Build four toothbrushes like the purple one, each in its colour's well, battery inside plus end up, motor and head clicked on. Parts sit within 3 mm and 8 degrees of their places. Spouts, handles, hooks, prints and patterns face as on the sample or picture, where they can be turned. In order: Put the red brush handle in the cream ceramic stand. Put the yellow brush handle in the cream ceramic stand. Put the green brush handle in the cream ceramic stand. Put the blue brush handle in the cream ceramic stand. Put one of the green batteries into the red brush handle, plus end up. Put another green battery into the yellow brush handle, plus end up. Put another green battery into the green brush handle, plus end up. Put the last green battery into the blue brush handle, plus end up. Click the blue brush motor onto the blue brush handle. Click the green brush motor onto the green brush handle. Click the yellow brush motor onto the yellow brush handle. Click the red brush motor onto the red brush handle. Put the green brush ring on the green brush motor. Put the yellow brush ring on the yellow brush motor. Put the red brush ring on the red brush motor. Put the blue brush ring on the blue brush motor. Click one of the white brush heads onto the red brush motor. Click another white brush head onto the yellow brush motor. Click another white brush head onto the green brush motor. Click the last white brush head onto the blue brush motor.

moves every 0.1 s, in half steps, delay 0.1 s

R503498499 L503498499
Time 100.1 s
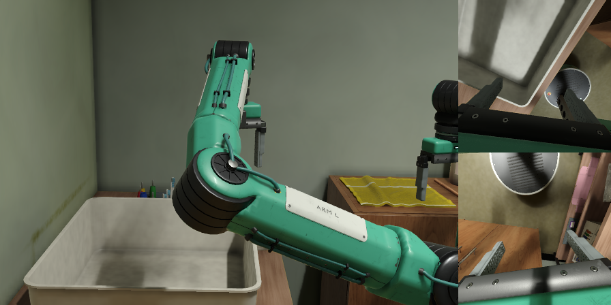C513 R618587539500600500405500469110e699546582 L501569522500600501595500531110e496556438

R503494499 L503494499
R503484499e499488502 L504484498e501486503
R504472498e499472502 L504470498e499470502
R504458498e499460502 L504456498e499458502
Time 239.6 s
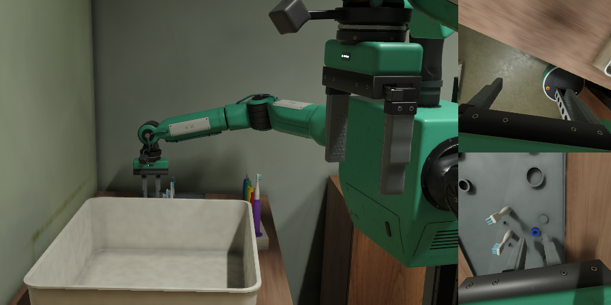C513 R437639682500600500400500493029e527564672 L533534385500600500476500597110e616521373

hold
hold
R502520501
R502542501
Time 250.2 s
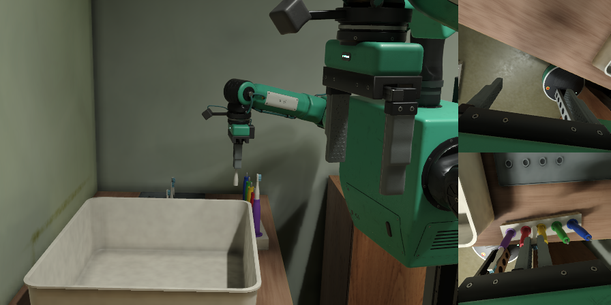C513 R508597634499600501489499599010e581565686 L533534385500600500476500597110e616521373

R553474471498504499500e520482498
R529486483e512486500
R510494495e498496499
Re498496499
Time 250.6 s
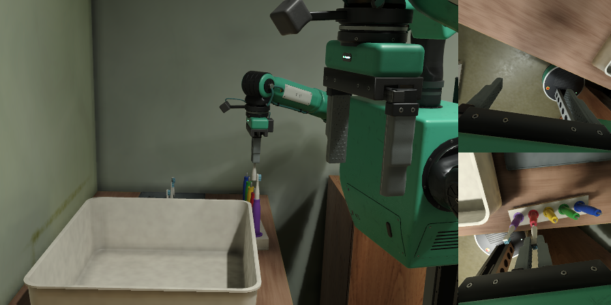C513 R519592627499600500491499600010e586562685 L533534385499600500477500597110e616521373

hold
hold
hold
hold
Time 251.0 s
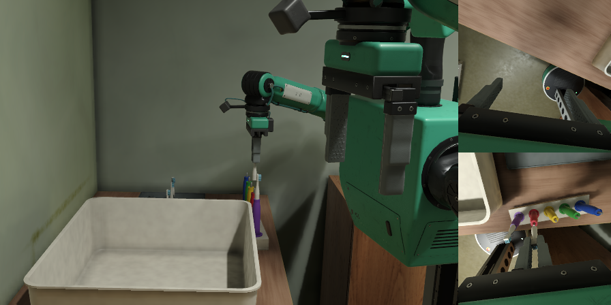C513 R519592627500600500491500600010e586562685 L533534385500600500476500597110e616521373

R503516499500508500500
R504534498500514500500
R505536499500510500500
R504530500
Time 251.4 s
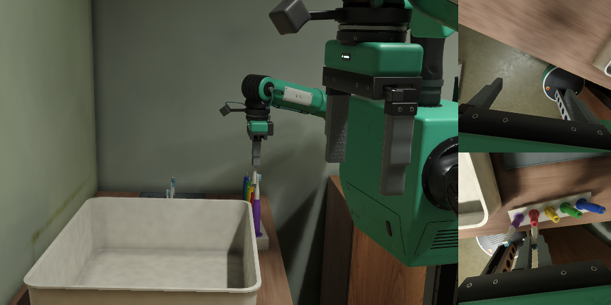C513 R519596627500600500496500600010e588561685 L533534385500600500476500597110e616521373

R502530501
R502532501
R502534501e504500500
R502536501e504502500
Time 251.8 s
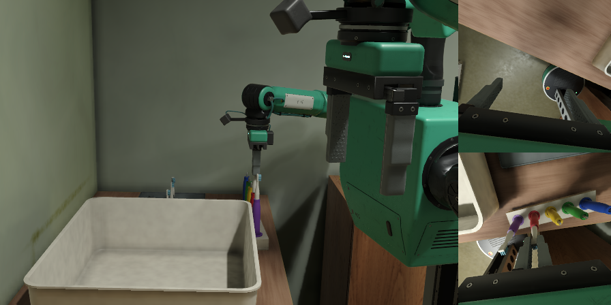C513 R519602627500600500497500600010e590560685 L533534385499600500476500597110e616521373

R502536501e503502502
Re505504499
R501520505
R501504505
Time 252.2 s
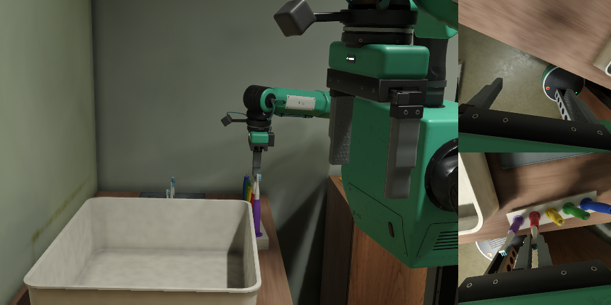C513 R519602626498600501497499600010e590561685 L534534384499600500476500597110e615521373

R501488503
R502476501
R503476499
hold
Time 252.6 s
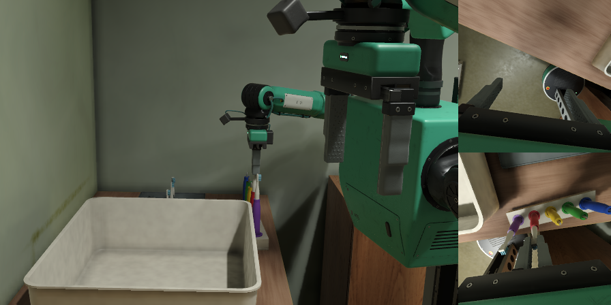C513 R519601627500600500497500600010e589561685 L533534385500600500477500597110e615521373

hold
R502498501
hold
hold
R502512501
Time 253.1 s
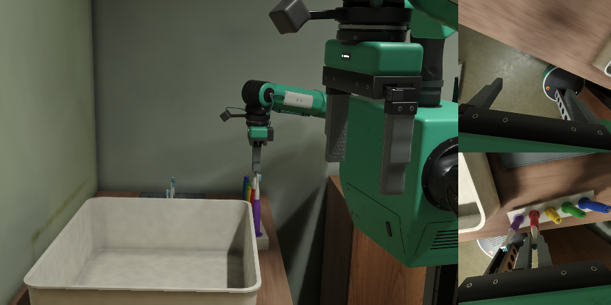C513 R519598626500600500497500600010e589561685 L533534385500600500476500597110e616521373

R502524501500500500512
R504520500
hold
R502500501
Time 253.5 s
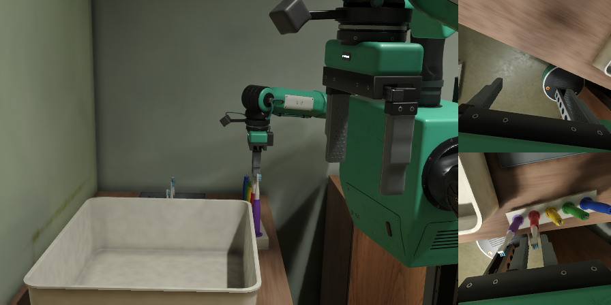C513 R519602626500600500497500600022e590560685 L533534385500600500476500597110e616521373

R497496501
R485488502500502500500
R467482504500504500500
R438498506500506500500
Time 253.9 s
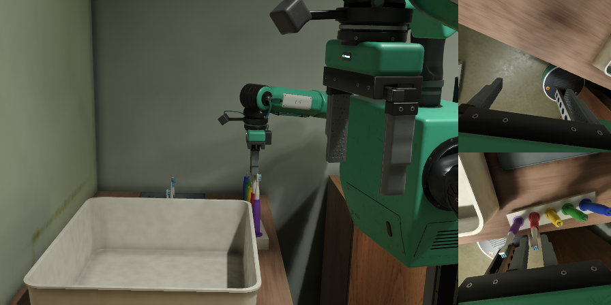C513 R517600627500600500498500600022e588560685 L533534385499600500476500597110e616521373

R413518508500506500500
R402528511500508500500e416498500
R402530518499508502500e422504497
R407532533501508503500
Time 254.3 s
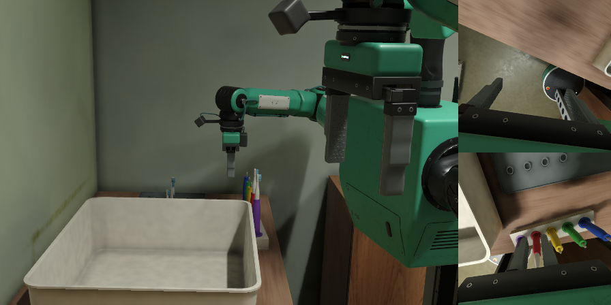C513 R501603628501600500502500600022e573559686 L533534385500600500476500597110e615521373

R414532546501508503500
R422534558502510501500
R429532569502510501500
R437532576501508503500
